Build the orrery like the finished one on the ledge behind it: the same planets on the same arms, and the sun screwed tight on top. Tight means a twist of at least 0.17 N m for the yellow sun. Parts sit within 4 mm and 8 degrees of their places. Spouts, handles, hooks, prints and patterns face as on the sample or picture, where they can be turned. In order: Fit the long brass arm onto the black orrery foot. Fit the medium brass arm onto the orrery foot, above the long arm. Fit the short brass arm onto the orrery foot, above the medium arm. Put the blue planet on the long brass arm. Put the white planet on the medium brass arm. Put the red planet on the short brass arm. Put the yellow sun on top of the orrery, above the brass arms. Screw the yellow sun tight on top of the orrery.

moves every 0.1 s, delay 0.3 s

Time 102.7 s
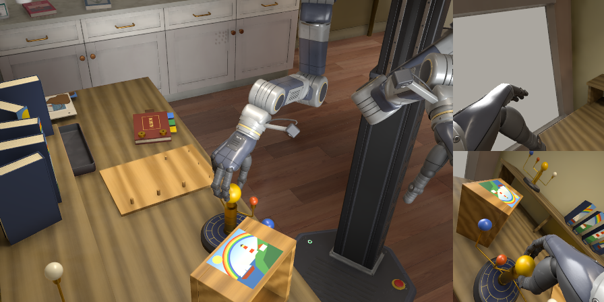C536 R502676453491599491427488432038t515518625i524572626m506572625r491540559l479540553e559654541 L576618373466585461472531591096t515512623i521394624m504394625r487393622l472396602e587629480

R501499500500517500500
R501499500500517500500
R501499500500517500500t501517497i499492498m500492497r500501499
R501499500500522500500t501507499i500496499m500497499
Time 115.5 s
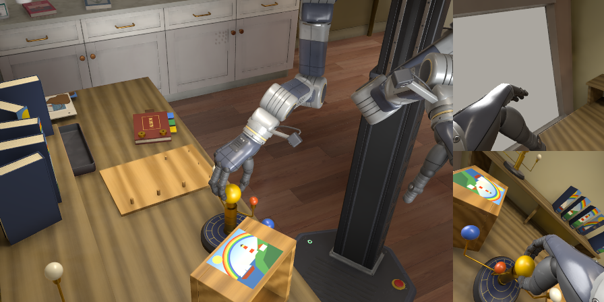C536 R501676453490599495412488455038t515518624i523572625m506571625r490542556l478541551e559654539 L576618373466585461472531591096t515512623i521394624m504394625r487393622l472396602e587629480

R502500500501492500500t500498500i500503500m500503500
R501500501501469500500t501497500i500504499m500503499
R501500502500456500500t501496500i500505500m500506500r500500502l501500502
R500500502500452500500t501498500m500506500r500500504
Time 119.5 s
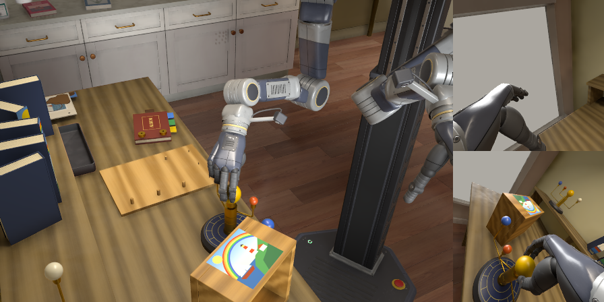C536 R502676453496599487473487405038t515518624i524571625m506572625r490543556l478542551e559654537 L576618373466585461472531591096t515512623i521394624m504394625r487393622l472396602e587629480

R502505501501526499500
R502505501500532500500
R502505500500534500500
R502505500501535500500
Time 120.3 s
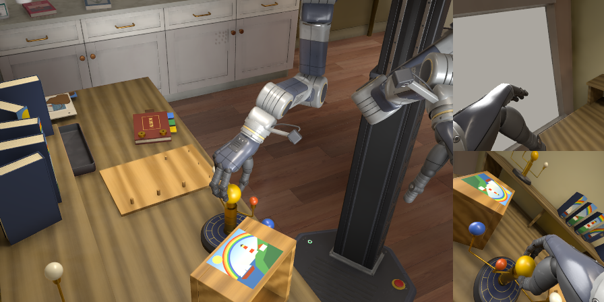C536 R502676453489599494415488449038t515518624i524571625m506572625r490543556l478542551e559654538 L576618373466585460472531591096t515512623i521394624m504394625r487393622l472396602e587629480

R501504501501513500500
R501504501501512500500
R500500500500500500500
hold
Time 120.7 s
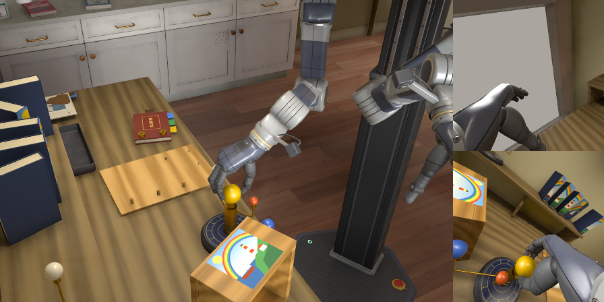C536 R502676453488599497404487476038t515518624i524571625m506572625r490543556l478542551e559654532 L576618373466585461472531591096t515512623i521394624m504394625r487393622l472396602e587629480

hold
hold
hold
hold
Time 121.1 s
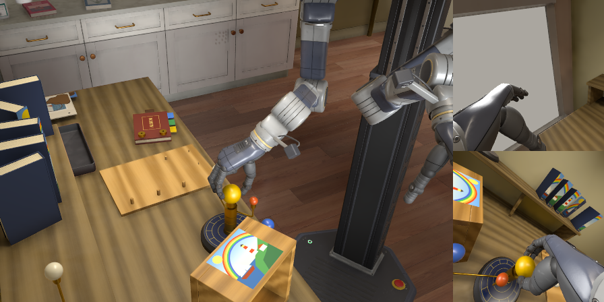C536 R501676453488599497404488476038t515518624i524571625m506571625r490543556l478542551e559654532 L576618373466585461472531591096t515512623i521394624m504394625r487393622l472396602e587629480

R501503501t503524495i498489498m500490497
R501506501500501500500t503525494
R501506501500507500500i498488497m500489497
R501505501500513500500t503525494
R501505500501515500500
R501505500501515500500
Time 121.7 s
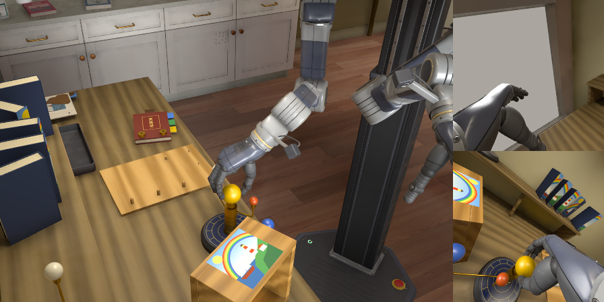C536 R501676453488599496404487476038t515518624i524571625m506572625r490543556l478542551e559654532 L576618373466585461472531591096t515512623i521394624m504394625r487393622l472396602e587629480

R501505501500510500500
hold
hold
hold
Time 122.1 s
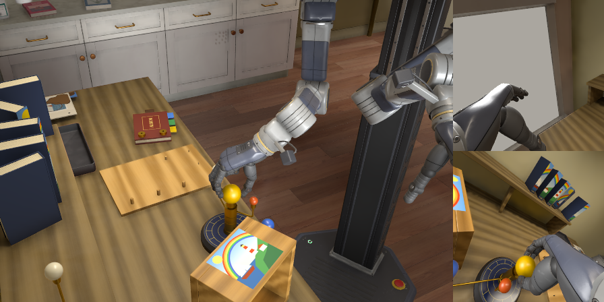C536 R502676453487599499401487498038t515519624i523571625m506572625r490543556l478542551e559653525 L576618373466585461472531591096t515512623i521394624m504394625r487393622l472396602e587629480

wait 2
R501502501t502513498i499494499m500494499
R501500501501498499500t501500500i500499500m500499500
R500499501501486500500t500498500i500501500m500501500
R501500501500472500500t500497500i500502500m500503500
R501500502500461500500t500497500i500504500m500504500
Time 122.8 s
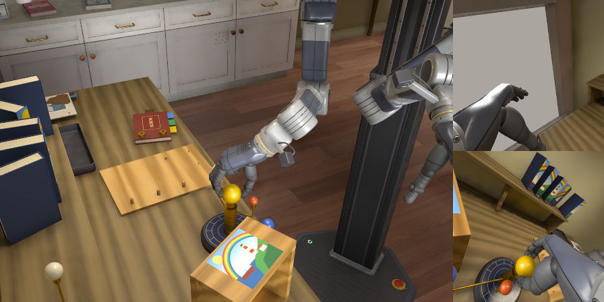C536 R502676453487599499401487499038t515519624i523572625m506572626r490543556l478542551e559653525 L576618373466585461472531591096t515512623i521394624m504394625r487393622l472396602e587629480

R501499502500456500500t500496500i500506500m500506500r500499502l500499501
R500499502499456500500t499498500r500497503l500498504
R500499502499458500500t499500500r500498506l500499503
R499499501500459500500t500501500r500499504l501499506
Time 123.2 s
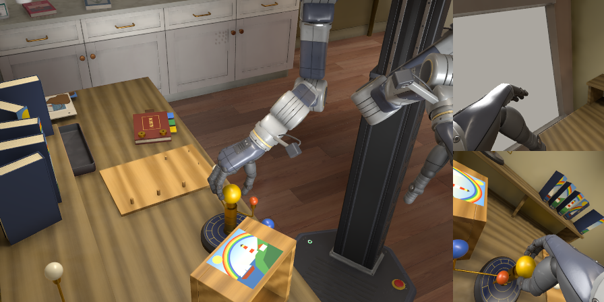C536 R502676453489599496408488463044t515515624i523574625m506575626r490543556l478542551e559654535 L576618373466585461472531591096t515512623i521394624m504394625r487393622l472396602e587629480

R499499501500459500500
R500499500499458500500r500500502
R500499500499456500500r500500502
R500499500499451500500r500500502l500500501
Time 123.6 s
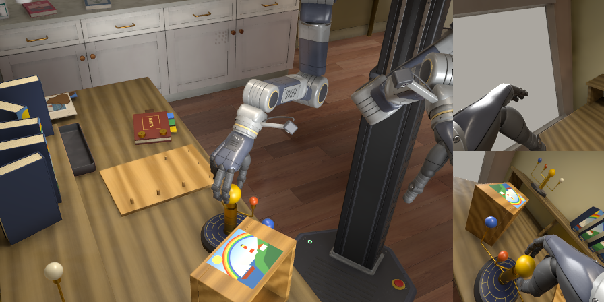C536 R502676453494599490448488415051t515513624i523579625m506579626r490540562l478540556e559654540 L576618373466585461472531591096t515512623i521394624m504394625r487393622l472396602e587629480

R501499500499446500500r500500502
R501499499500444500500r500500502
R500499500500445500500t500505500i500495500m500495500
R500498501500453500500e462476468
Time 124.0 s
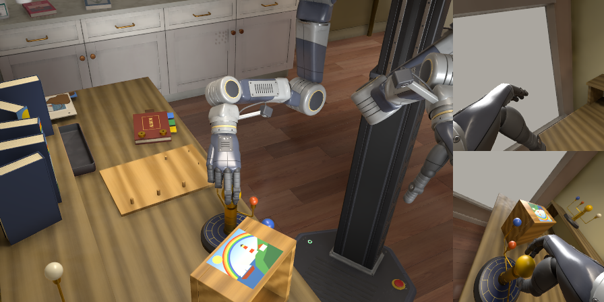C536 R501676453503599488522487403050t515514624i523579625m506580626r490540564l479539559e548651522 L576618373466585461472531591096t515512623i521394624m504394625r487393622l472396602e587629480

R500498501500465500500t500505500i500495500m500494500
R501499501500481500500t500499500i500495500m500494500
Rt500504500i500497500m500498499
Rt500514498i499494499m500494498r500501498l500500498
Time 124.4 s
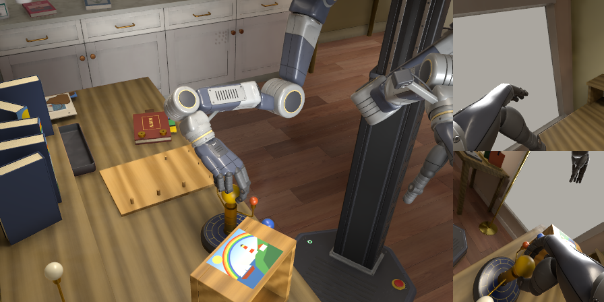C536 R501676453511599492578487439044t515517624i523575625m506576626r490540566l479539559e535644510 L576618373466585461473531591096t515512623i521394624m504394625r487393622l472396602e587629480

Rt501524495i499490498m500491497r500500497
Rt502524494i499489497m500489496l501500497
Rt502525494i499486497m500487496r500500497
R502500500r500500497l501501498
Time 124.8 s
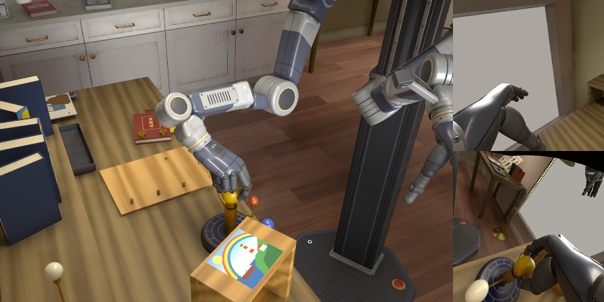C536 R501676453512599494587487453040t515518624i523573626m506573625r490540565l479539559e531641507 L576618373466585461472531591096t515512623i521394624m504394625r487393622l472396602e587629480

Rr500500497l500500498
Rr500500497l500500498
hold
Rr500501497l500501498
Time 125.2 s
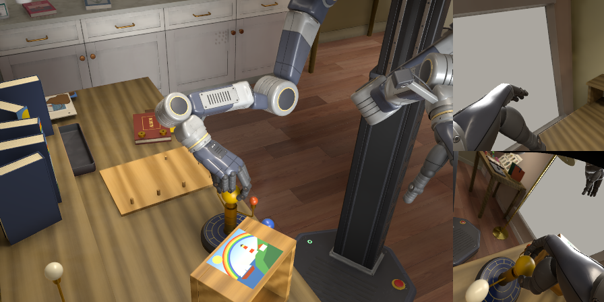C536 R501676453512599494587487453038t515520624i524573625m506572625r490540560l479540555e531641508 L576618373466585461472531591096t515512623i521394624m504394625r487393622l472396602e587629480

hold
R501501500500505500500t503523494i499488497m500489496l500501498
R501502501500513500500t503522495m500489497r499501499
R502503501500521500500m500490497l500501499
R502505501500528500500t502521495i498489498r499502499
R502506501500531500500
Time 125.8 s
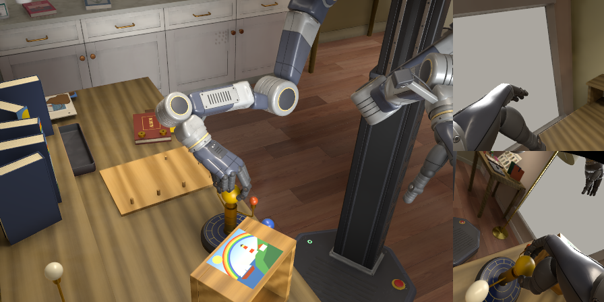C536 R501676453511599494586487450038t515520624i524573625m506572625r491541557l479541552e532641508 L576618373466585461473531591096t515512623i521394624m504394625r487393622l472396602e587629480

R502505501500532500500t502520496
R502505501500532500500m500491498
R501505501500533499500t503520496
R501505501500533499500i499490498
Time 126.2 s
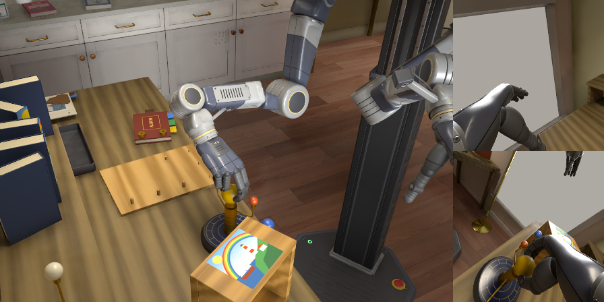C536 R501676453508599490561487422038t515519624i524573625m506572625r490543556l478542551e541647514 L576618374466585460472531591096t515512623i521394624m504394625r487393622l472396602e587629480

R502505500500532500500
R502505500500532500500
R502506500500532500500
R502506500500533500500
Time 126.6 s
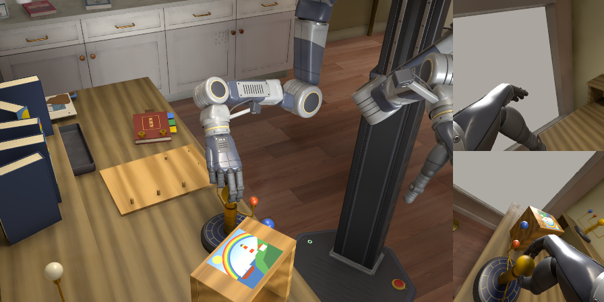C536 R501676453503599487518487402038t516519624i524573625m506572625r490543556l478542551e552652525 L576618373466585461472531591096t515512623i521394624m504394625r487393622l472396602e587629480

R502506500501533500500
R502506500500532499500
R502506500500532500500
R502505500500532500500
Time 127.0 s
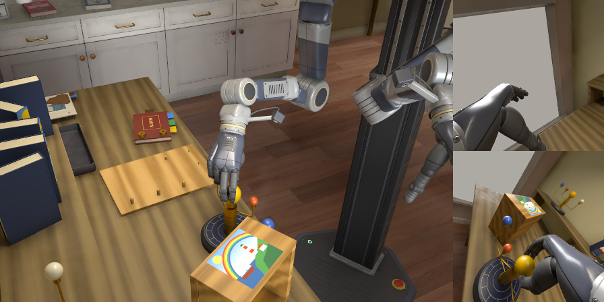C536 R501676453496599488470487405038t516519624i524573625m506572625r490543556l478542551e559654537 L576618374466585460472531591096t515512623i521394624m504394625r487393622l472396602e587629480

R502505500500532500500
R501505499500532500500
R501505499500532500500
R501505500501533500500
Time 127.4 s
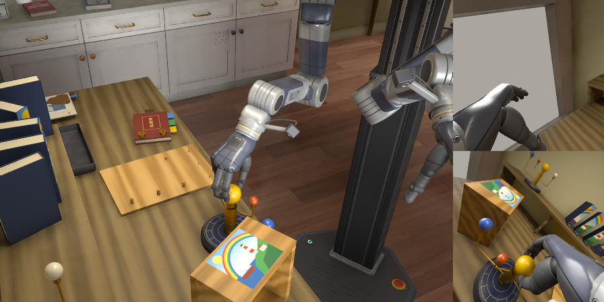C536 R501676453491599490430487430038t515519624i524573625m506572625r490543556l478542551e559654541 L576618373466585460472531591096t515512623i521394624m504394625r487393622l472396602e587629480

R501505499501533500500
R501505499500529500500
R501505500500524500500
R501504500500515500500t505520496e504496482
